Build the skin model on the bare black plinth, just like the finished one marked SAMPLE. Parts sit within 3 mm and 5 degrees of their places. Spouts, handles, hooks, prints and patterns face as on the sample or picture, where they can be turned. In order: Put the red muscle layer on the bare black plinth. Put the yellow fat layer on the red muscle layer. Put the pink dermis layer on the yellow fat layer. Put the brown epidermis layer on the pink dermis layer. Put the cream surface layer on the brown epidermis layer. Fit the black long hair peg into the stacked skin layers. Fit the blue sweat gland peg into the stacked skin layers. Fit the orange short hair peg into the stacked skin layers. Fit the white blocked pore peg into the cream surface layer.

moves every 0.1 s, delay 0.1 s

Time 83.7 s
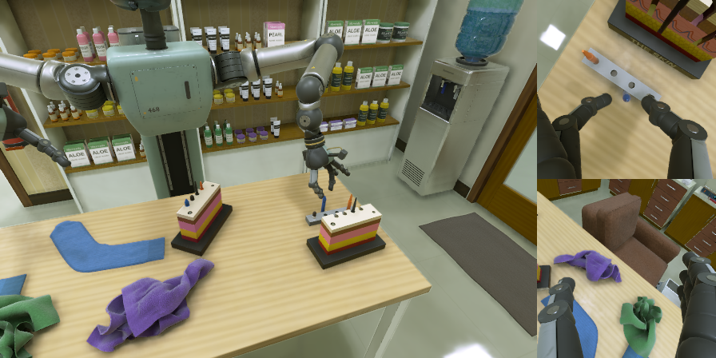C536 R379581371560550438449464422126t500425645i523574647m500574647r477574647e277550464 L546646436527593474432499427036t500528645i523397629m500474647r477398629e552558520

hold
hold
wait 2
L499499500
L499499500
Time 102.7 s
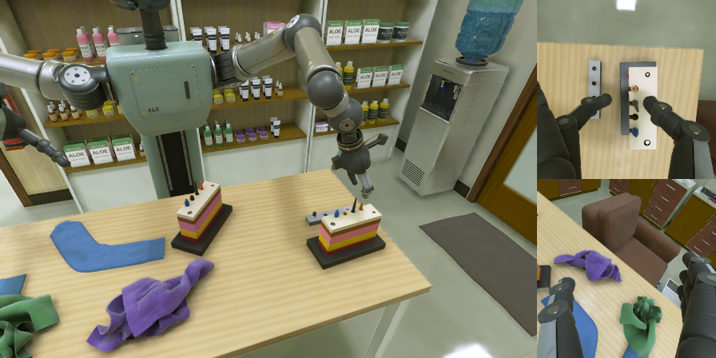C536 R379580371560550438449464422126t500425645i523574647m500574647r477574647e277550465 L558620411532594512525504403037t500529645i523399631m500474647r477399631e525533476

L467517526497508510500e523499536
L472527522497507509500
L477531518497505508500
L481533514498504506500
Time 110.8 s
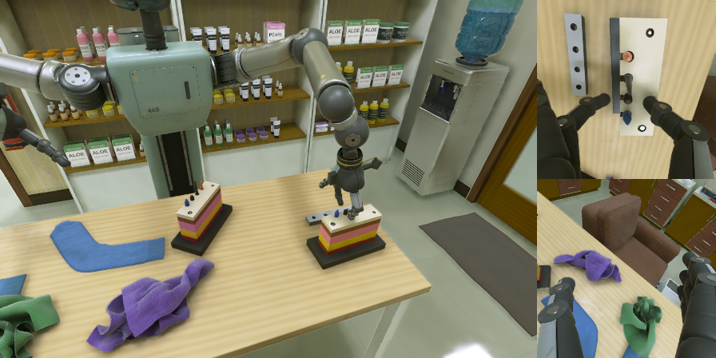C536 R379580371560550438449464422126t500425645i523574647m500574647r477574647e277550465 L553632402511599504530500404040t500530645i523400632m500472647r477398630e528545471

L491463513i500496496e497477511
L485459521e497468520
L480461529e497464529
L479468532e498468530
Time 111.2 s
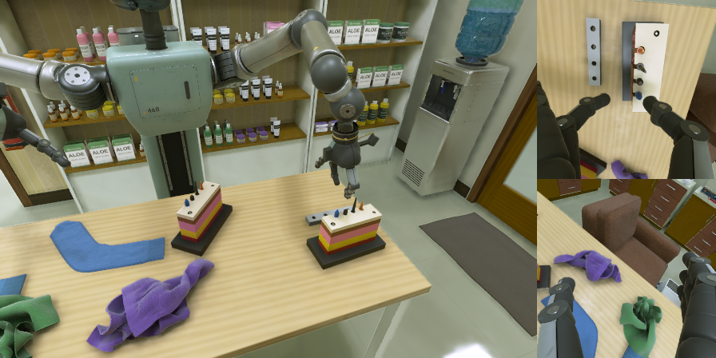C536 R379580372560550438449464422126t500425645i523574647m500574647r477574647e277550465 L547616410512599504530500405040t500530645i523400631m500472647r477398629e528532481

L480473529e498475526
L485478522e494479519
L491483514e492485511
L495489507
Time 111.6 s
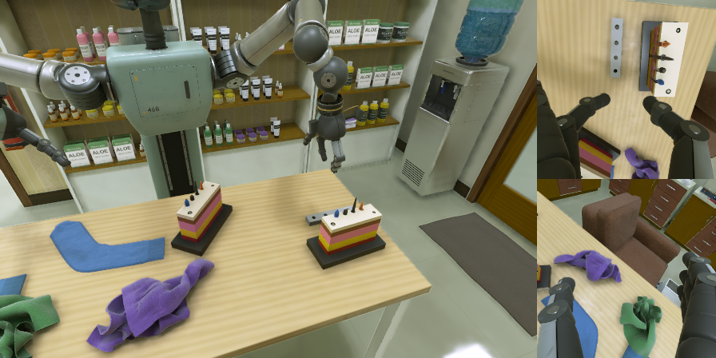C536 R379580372560550438449464422126t500425645i523574647m500574647r477574647e277550465 L540606420512599504530500405040t500530645i523400632m500472647r477398629e526522491

hold
hold
hold
hold
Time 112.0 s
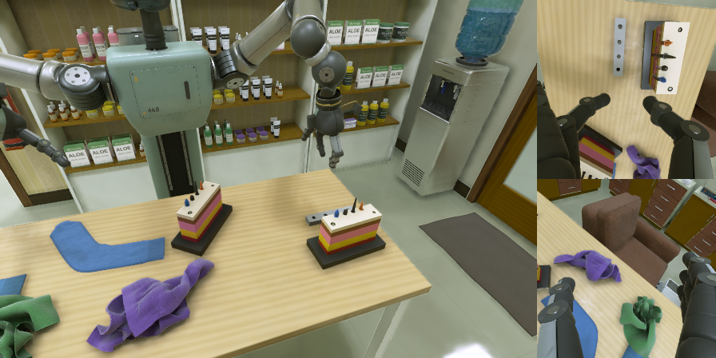C536 R379580371560550438449464422126t500425645i523574647m500574647r477574647e277550465 L540605420511599504530501405040t500530645i523400632m500472647r477398629e526522491

hold
L500499501
hold
hold
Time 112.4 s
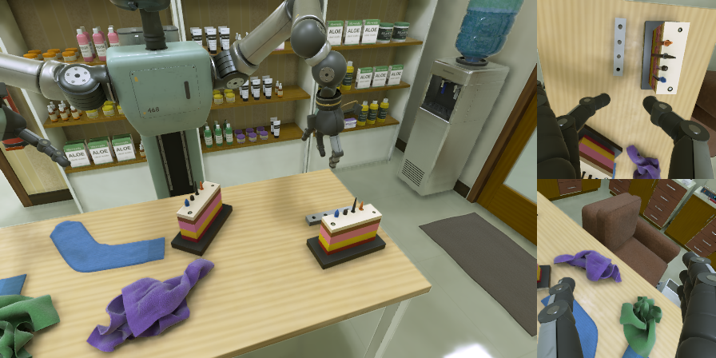C536 R379580372560550438449464422126t500425645i523574647m500574647r477574647e277550465 L540605420511599504530501405040t500530645i523400632m500472647r477398629e526522491

hold
hold
hold
hold
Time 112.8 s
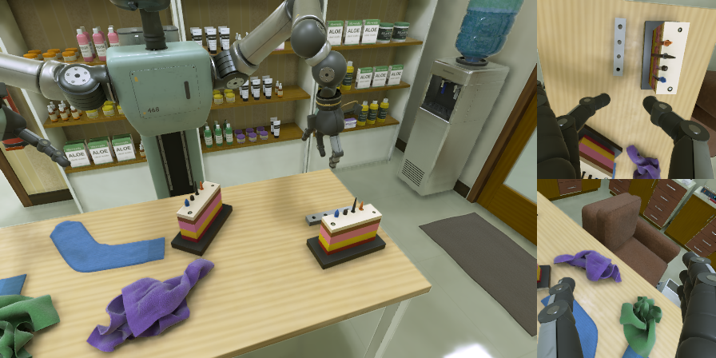C536 R379580372560550438449464422126t500425645i523574647m500574647r477574647e277550465 L540605420511599504530501405040t500530645i523400632m500472647r477398629e526522491

done
